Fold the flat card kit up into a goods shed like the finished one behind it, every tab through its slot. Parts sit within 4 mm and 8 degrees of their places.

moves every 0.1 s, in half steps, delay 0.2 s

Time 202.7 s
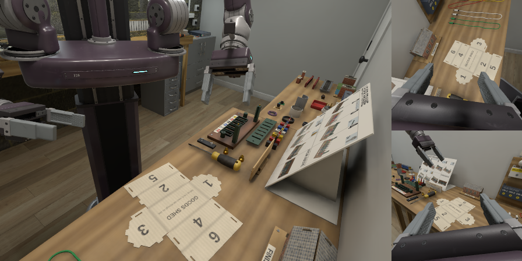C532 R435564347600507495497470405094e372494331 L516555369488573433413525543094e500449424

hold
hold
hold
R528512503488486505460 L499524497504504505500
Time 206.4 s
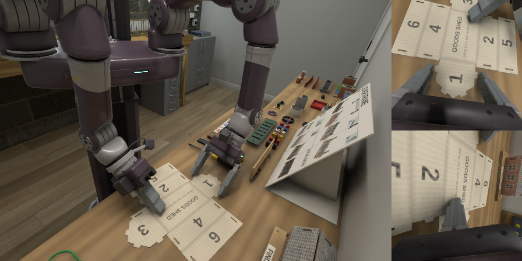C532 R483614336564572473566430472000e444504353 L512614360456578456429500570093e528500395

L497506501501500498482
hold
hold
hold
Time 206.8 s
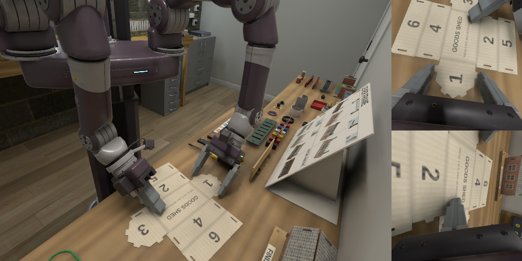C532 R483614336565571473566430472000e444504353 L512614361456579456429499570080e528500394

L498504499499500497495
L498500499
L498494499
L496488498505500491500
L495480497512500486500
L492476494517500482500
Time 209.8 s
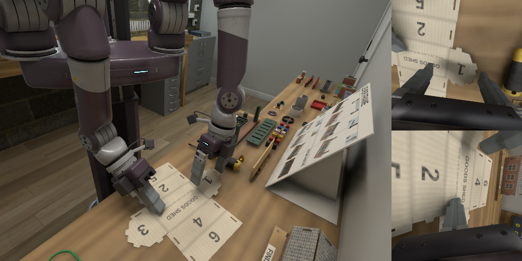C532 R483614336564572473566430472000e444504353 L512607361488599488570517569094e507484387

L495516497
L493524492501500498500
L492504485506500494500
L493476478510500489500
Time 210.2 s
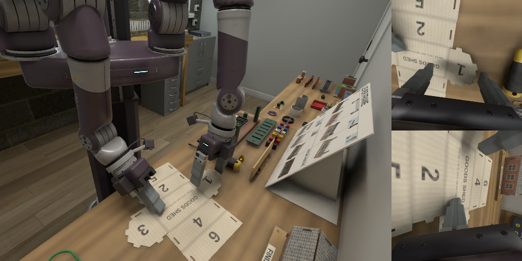C532 R483614336564572473566430472000e444504353 L511610360488599488570517570094e507487386

L492466469514500487500
L490470463514498487460
L490474463510498489460
L491478470504500493460
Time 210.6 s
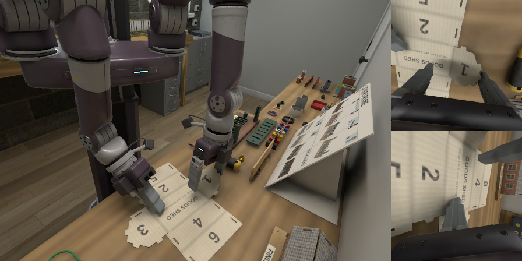C532 R483614336564572473566430472000e444504353 L510606355496600497571506571094e502481377

L496488486501500498460
L503494499500500500460
L506496506500500500477
hold
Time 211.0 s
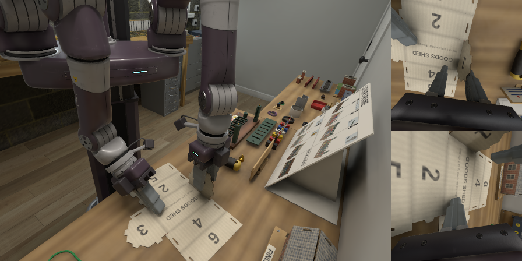C532 R483614336564572473566430472000e444504353 L509602350500600500570500571013e500480376

L501498503
hold
hold
hold
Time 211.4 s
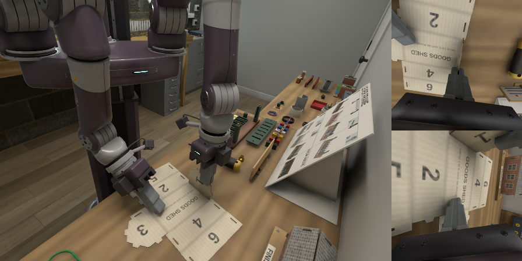C532 R483614336564572473566430472000e444504353 L510602351500600500571500571002e500480376

hold
R498504504e514504491 Le500502500
Re522504484 Le499502502
Re524506485 Le505498496
Re521506486 Le503498495
Re522506484 Le501502498
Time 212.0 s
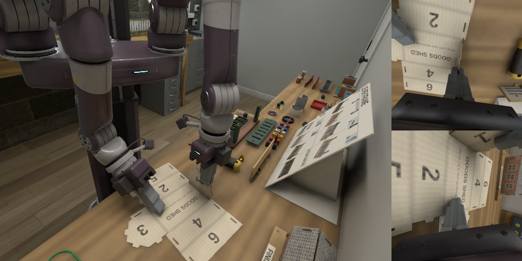C532 R483614336564572473566430472000e447504351 L510602351500600500571500571001e500480376

R494502503
R461490505499500497500e492502476 Le499502502
R423476505497502494500
R407468501492504485500 L499496502504498502500
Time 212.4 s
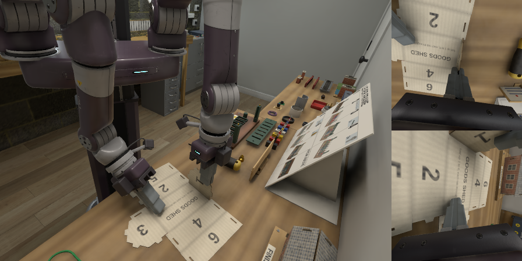C532 R480613337565571473566430472000e449504347 L510602351500600500571500571001e500480376

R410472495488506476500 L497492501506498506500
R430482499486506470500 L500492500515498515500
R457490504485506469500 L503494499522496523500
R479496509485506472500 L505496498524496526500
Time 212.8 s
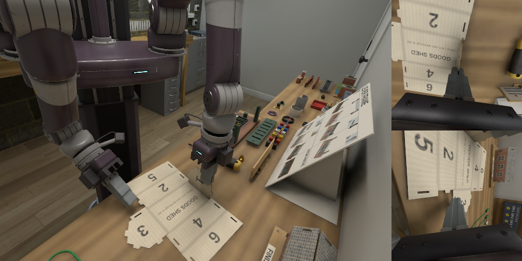C532 R463608336574558466553419475000e435511335 L510601351495600506570500572001e502481376

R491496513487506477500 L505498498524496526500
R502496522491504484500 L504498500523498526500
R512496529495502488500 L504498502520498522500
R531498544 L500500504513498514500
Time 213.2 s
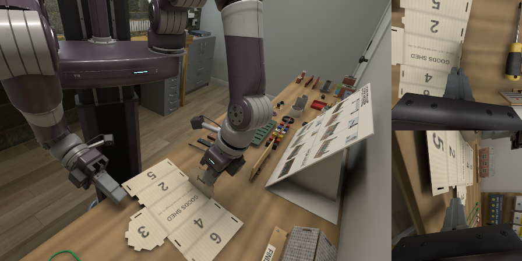C532 R461607339581542459538409481000e433523336 L512601350476594523568500573004e507490374

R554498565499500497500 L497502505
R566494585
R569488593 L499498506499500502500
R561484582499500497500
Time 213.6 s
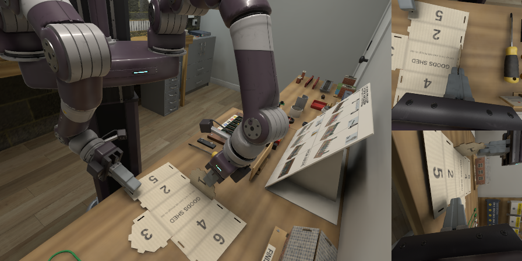C532 R470607351582540458535408481000e452525357 L511601350470591528567500574002e509494373

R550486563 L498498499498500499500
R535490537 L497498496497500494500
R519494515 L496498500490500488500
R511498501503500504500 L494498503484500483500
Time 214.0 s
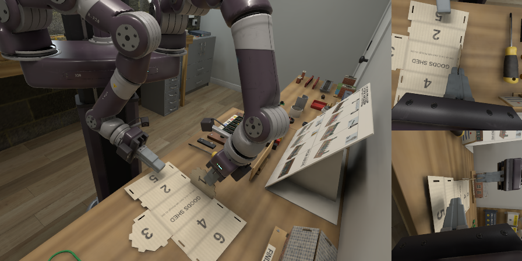C532 R482605364582539458535408482000e463521384 L512601350470592526567500574001e509493373

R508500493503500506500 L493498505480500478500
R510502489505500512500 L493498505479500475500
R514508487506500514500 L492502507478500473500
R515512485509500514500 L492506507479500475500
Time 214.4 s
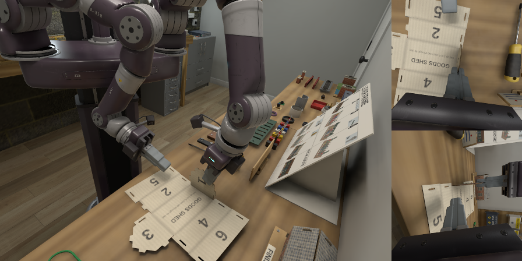C532 R484605363580544458539410480000e464517383 L511600351484598514567500574002e505484375

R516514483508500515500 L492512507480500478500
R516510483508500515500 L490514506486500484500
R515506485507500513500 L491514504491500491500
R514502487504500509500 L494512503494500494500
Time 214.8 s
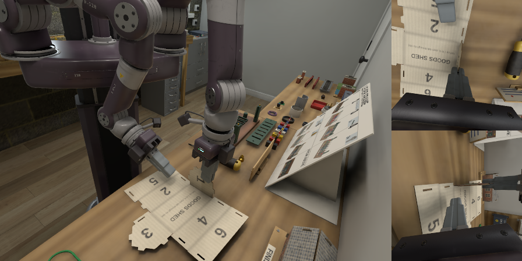C532 R488608359574554461548416475000e464511378 L510600352499600501567500574002e500478377

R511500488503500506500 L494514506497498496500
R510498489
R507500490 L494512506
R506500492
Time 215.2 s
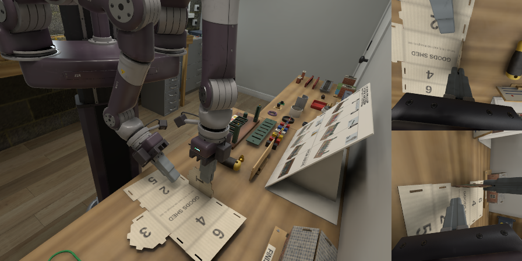C532 R491609357572559463552419473000e463508375 L510601352501600499567500574002e499478377

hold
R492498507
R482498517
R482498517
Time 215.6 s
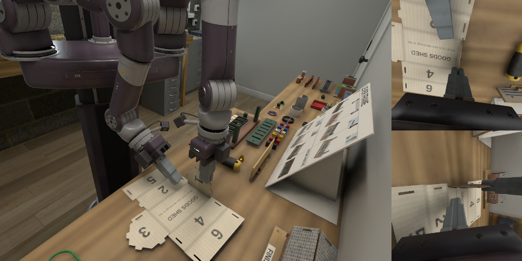C532 R491609356572559463552419473000e463508374 L510601352501600499567500574002e499478377

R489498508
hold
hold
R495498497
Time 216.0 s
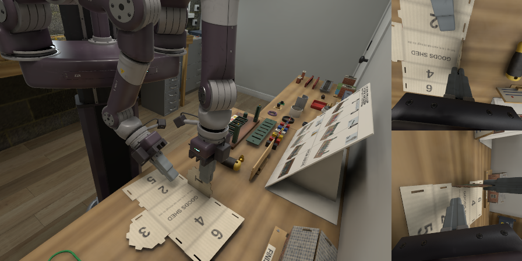C532 R489609358572559463552419473000e463508376 L510601352501600499567500574001e499478377

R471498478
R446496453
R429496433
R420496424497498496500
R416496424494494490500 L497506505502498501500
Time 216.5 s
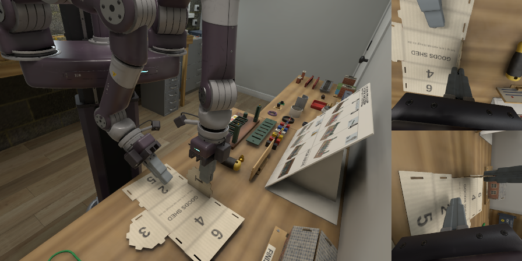C532 R482608352572559463553419473000e457509361 L510601352501600498567500574001e499478377

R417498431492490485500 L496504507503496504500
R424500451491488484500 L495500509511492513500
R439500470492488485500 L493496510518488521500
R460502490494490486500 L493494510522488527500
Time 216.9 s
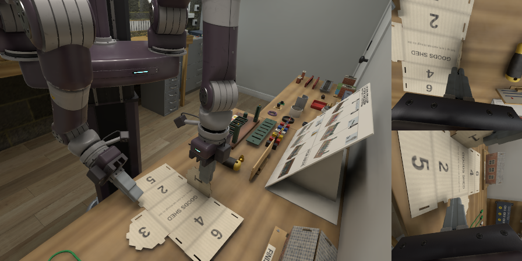C532 R465608336578552465547414479000e432516334 L509601352498600501566500575001e501479377

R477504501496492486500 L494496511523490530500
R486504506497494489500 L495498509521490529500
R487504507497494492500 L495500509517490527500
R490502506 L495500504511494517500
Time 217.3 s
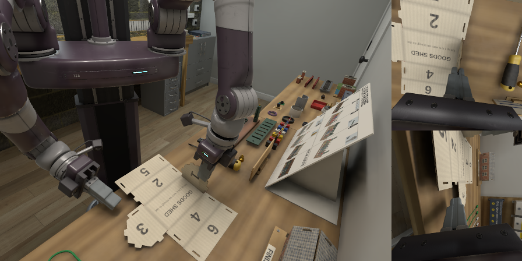C532 R457609334585542468539409485000e417522327 L508600354478596516559500581001e506485376

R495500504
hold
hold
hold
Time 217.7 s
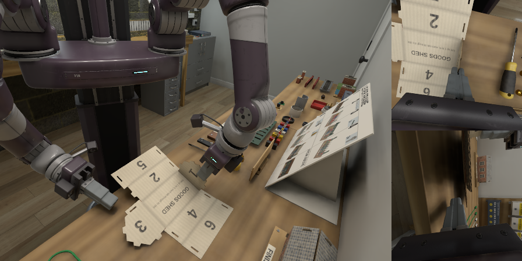C532 R456609335587539470537408487000e414524326 L507600354468592521556500583001e509488375

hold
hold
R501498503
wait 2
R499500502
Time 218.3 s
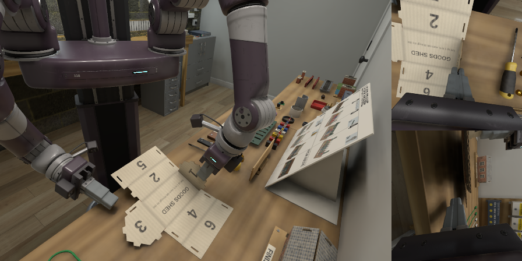C532 R456609335587539470537408487000e414524326 L507600354468592521556500583001e509488375

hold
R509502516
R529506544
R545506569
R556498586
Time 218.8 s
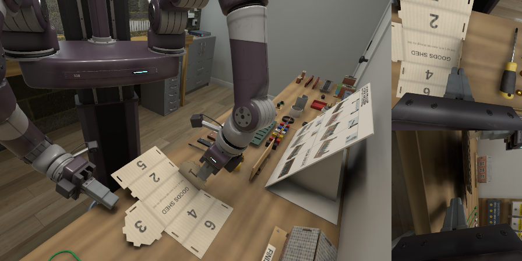C532 R458610337587539470537408487000e420526329 L507600354468592521556500583001e509488375

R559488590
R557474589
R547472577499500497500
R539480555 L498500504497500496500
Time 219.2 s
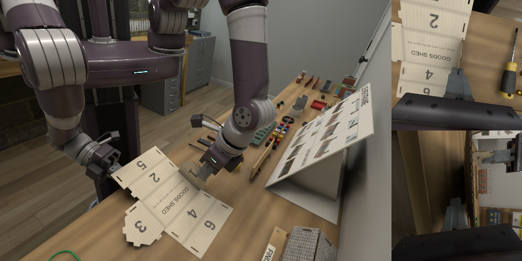C532 R469609354587540470538408487000e448527353 L507600354468592521556500583001e509488375

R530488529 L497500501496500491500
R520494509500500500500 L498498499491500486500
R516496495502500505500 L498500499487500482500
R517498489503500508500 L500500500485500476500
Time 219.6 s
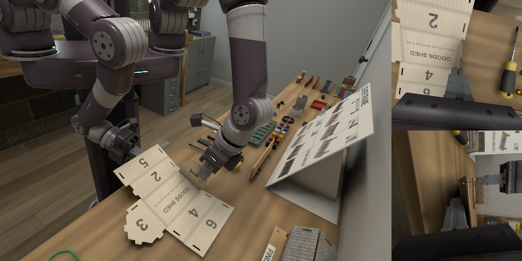C532 R477605364587539469537408487000e458523369 L508601355472594519556500583001e507486376

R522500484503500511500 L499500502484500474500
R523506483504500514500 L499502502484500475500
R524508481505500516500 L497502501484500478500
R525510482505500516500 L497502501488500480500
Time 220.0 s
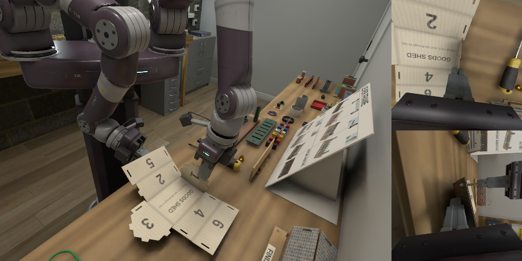C532 R481606361584546470543411485000e459517368 L508601354489599507556500583001e502480377

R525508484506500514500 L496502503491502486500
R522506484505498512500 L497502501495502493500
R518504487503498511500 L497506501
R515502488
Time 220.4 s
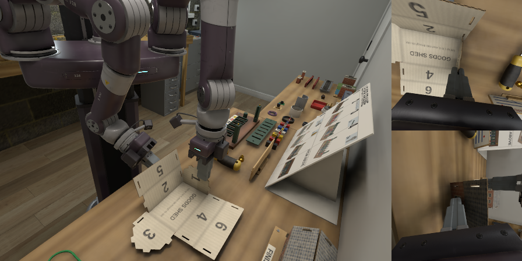C532 R486608358579555472552417481000e459510366 L508601354501600499556500583002e499478377

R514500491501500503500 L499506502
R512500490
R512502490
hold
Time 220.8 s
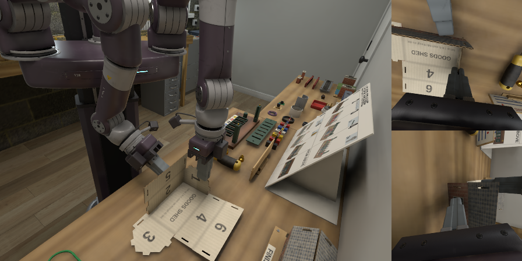C532 R489608356576559473556419481000e459508365 L508601354501600499556500583002e499478377

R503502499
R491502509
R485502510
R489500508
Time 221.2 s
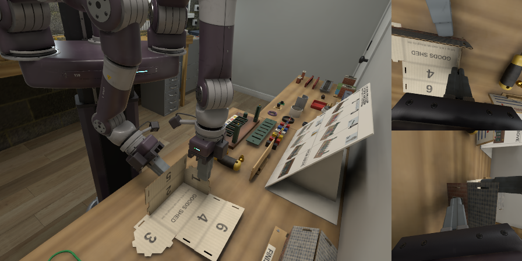C532 R489608356576559473555419481000e459508365 L508601354501600499555500583002e499478377

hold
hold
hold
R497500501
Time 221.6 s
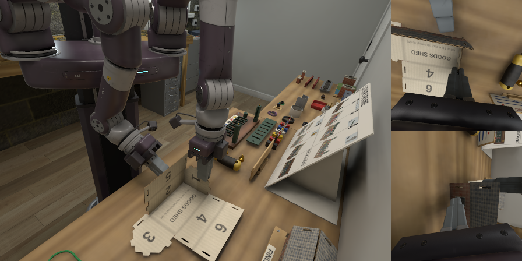C532 R487608357576559473555419481000e459508366 L508601354501600499556500583001e499478377

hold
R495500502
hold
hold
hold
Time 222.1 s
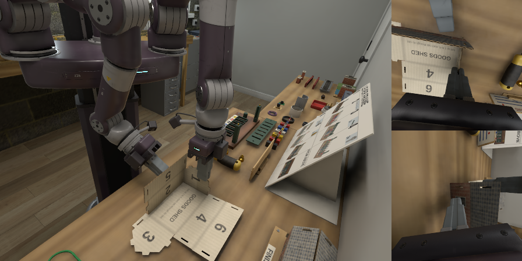C532 R487609357576559473555419481000e459509365 L508601354501600499556501583001e499478377

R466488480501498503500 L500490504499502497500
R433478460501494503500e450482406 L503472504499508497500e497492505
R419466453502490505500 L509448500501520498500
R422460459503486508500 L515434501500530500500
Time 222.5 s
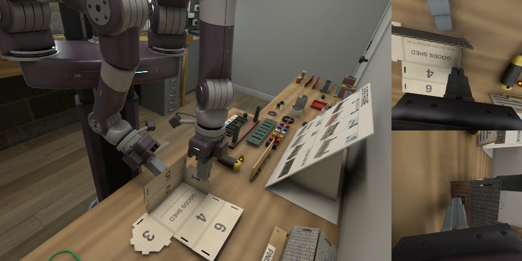C532 R482607354576560474557420481000e454507356 L509600354502600498557500582001e498476378

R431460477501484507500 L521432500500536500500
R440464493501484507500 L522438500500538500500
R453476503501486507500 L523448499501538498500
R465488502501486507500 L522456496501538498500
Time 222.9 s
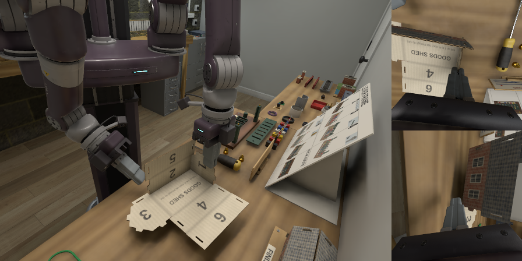C532 R467600348575564483562423486000e436497339 L512587354501600498574500567001e499466385

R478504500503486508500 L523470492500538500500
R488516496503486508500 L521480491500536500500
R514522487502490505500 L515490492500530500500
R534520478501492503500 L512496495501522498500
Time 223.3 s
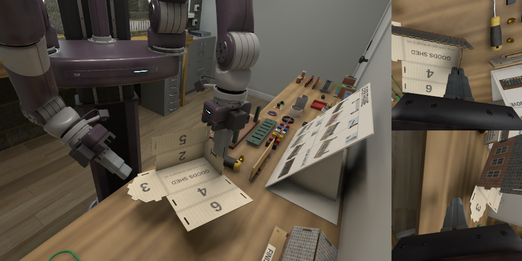C532 R460598348573568491567426492000e429494334 L517579353501600498590501543001e500463388

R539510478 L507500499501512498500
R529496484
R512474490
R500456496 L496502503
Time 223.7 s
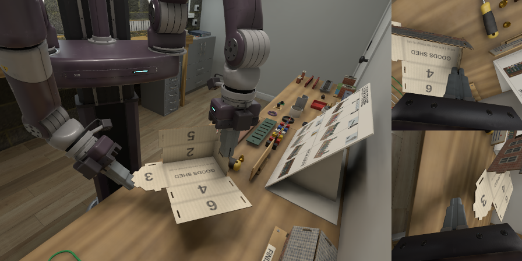C532 R467602343572569495569428495000e432494336 L519578351501600498595500530001e501463388

R499460497 L497518501
R506476501 L497536501
R517498502 L500552500
R525516504 L499564502
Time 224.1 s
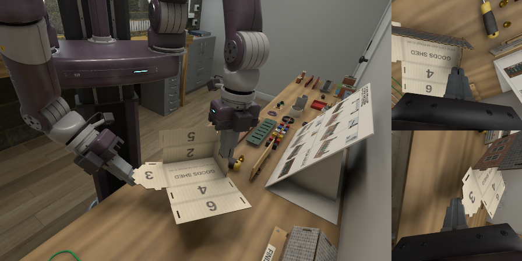C532 R468595342572569495569428495000e431486338 L519581351501600498595500531001e502466386

R529530504 L498568504
R531536505 L499564502
R532532508 L499552502
R532524508 L498540504
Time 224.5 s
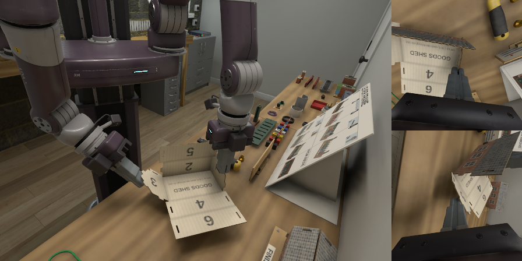C532 R473599342572569495569428495000e437492340 L519595351501600498595500531001e505476380

R528512506 L498520504
R524504506 L497506501
R518504505
R513506505
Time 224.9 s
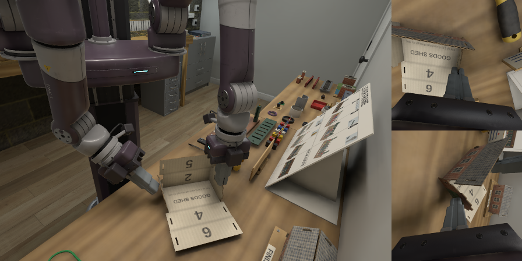C532 R480604343572569495569428495000e442495343 L519601351501600498595500531002e506480379

R507504504
R502504501 L498502504
R490504497
R480502494
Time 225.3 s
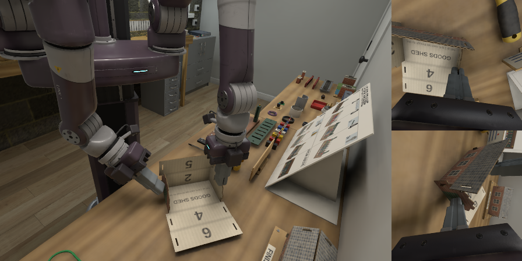C532 R482605344572569495569428495000e443496344 L519602351501600499595499531001e505480378

R481500497
hold
R497498501
hold
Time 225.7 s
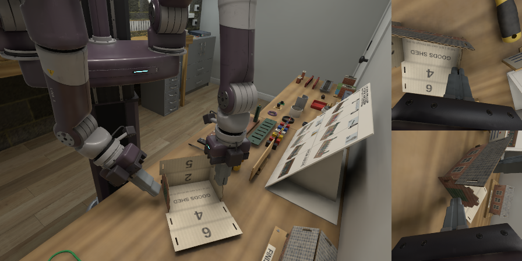C532 R479605343572569495569428495000e441497342 L519602351501600499595500531001e506480379

hold
hold
hold
R499496502
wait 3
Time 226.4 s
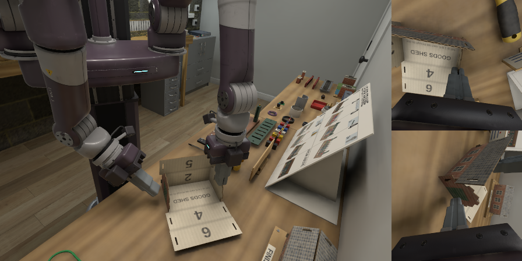C532 R479605343572569495569428495000e441496342 L519602351501600499595500531001e505480379

R493494501500492500500 L497488501497504501500
R486488497500482500500 L496472498497510501500
R481480481500472500500 L497446492498516499500
R478476464500464500500 L497426489500522500500
R482480457500462500500 L496420486500526500500
